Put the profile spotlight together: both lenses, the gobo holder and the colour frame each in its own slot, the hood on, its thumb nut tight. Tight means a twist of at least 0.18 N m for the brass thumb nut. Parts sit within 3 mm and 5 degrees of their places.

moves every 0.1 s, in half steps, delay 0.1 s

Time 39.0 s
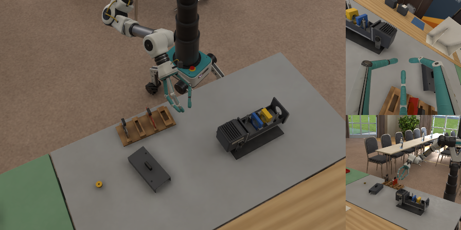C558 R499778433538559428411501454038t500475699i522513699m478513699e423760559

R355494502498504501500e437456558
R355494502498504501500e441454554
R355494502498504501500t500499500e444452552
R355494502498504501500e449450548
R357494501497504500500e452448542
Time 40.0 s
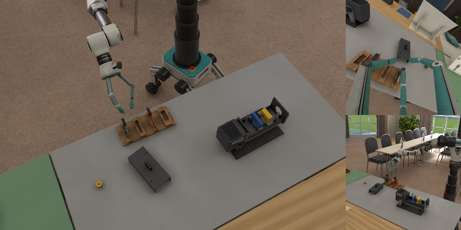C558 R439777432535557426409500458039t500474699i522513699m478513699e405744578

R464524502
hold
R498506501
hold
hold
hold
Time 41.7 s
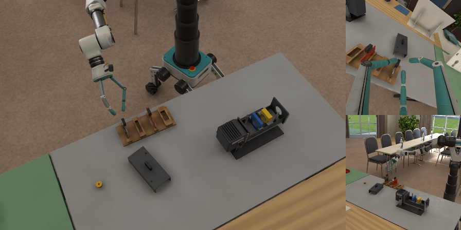C558 R435781432534557426409500458039t500474699i522513699m478513699e406745579

R527550482495500510500
R521550479t500502500i498499500m502499500
R515546481498500504500t500507500i493496500m507496500
R511538482t500503500i499499500m501500500
Rt500505499i493496498m507496498
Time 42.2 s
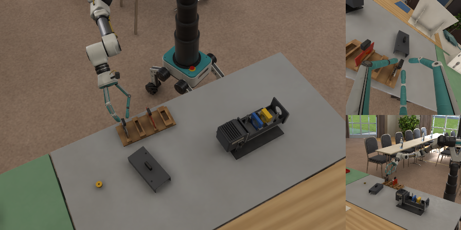C558 R439791428531557424409494458030t500478699i518511699m481511699e410750575

R506510495t500501500i499499500m501499500
Rt500504501i497498501m503498501
Ri498499501m502499501
Rt500504500i496498500m504498500
Rt500506500i495497500m505497500
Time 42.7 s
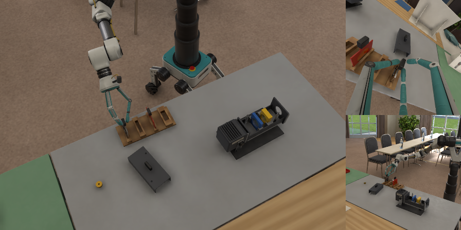C558 R439793427531557424409494458022t500482700i515509700m485509700e411751574

hold
Rt500501500i496497500m504498500
Rt500499500i495496500m500500499
Rt500499499i495496499
Rt500507498i495497498m505496498
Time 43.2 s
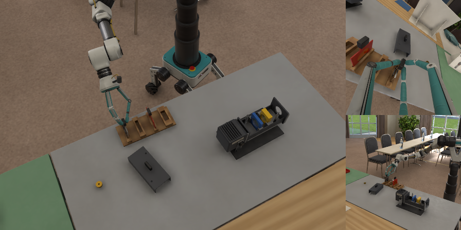C558 R439793427531557424409494458014t500483700i509506700m489507699e411751574

Rt500516495i488492494m515491495
Rt500522492i481487490m523486490
Rt500522492i482485490m519486491
Ri483484490m516485491
Rt500520493m515484492
R501490502i484483491m514484492
R501476502
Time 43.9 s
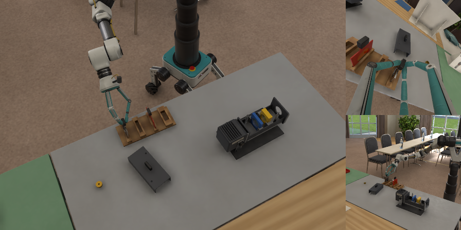C558 R439793427531557424409494458006t500487699i505506698m496506698e411751574

R501462502
R503452503i485482491m514483492
R503454503e488482492
R503458503i486482491e488482492
R503470500e491486492
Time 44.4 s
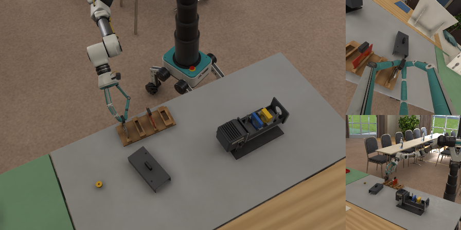C558 R439786427531557424409494458005t500486699i504505698m496505698e409748574

R503482500t500521492i487482491m513483492
hold
hold
Ri481487490m518488490
hold
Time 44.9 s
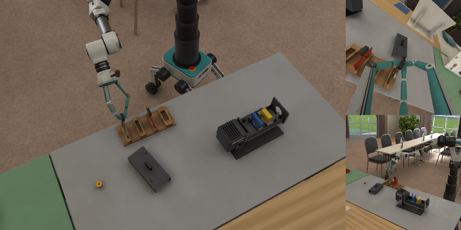C558 R439783427531557424409494458005t500485699i505504698m496504698e408747574

hold
R503466503
R504432502
R515398502
R533384501e483468475
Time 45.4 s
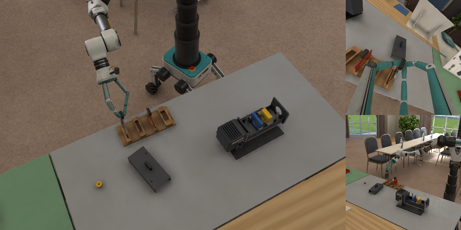C558 R440775427531557424409494458005t500486699i504505698m496505697e407745573

R567398497499500498500e494480466
R597422495497498497500e506494458
R622454494e517510453
R634474492497496497500e526520448
R639486492497496497500e531522444
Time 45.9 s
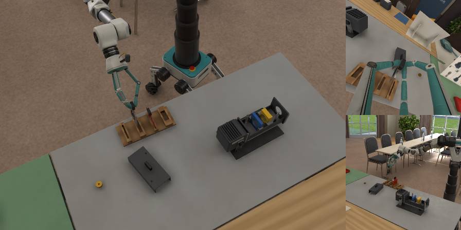C558 R459760426533556424410495458005t500486699i504505698m496505697e408745565

R642488492496496495500e535524443
R642490492496496495500e538522440
R642490492496496495500e542520436
R642492492496496495500e545518434
R641492494496496495500e548514431
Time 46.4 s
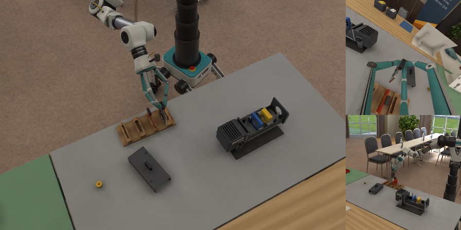C558 R489758423536553423411497455005t500486699i504505698m496505697e417749553

R641492494e551512428
R641490494496496495500e556510427
R641490494e561508427
R638490493496496495500e567508428
R638490493496496495500e574508430
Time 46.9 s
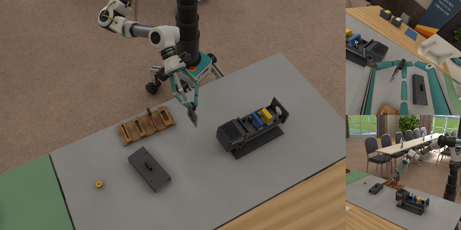C558 R518757421539551423411498454005t500486699i504505698m496505697e429752537

R638490493496496495500e581512434
R639490495496496495500e590514439
R639490495496496495500
R636492495496496495500
R629492496
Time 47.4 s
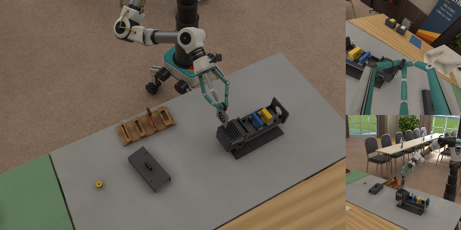C558 R547756419542548423412499452005t500486699i504505698m497505697e449756525

R606502497497496497500e585516473
R579512500
R545524500
R521530503499498498500
R505524503
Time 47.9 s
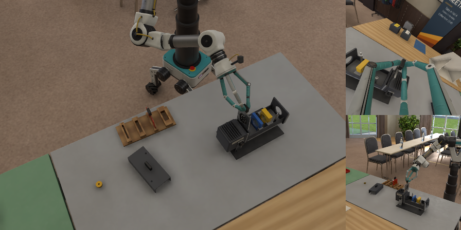C558 R563759418543547423413499451005t500486699i504505698m497505697e463759522

hold
hold
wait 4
R498494504
R497494505
hold
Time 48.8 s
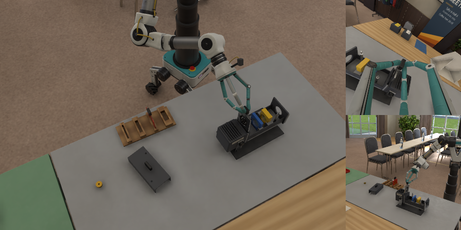C558 R564761418544546423413500450005t500486699i504505698m497505697e462760523

hold
hold
R500496503499498496500
R498496504498498494500
R498500504498498494500
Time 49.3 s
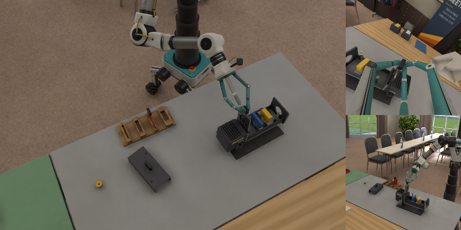C558 R563761419545546423414501450005t500486699i504505698m497505697e461761524

R498504504
R501510504
R500512503
R500512503
R500510506
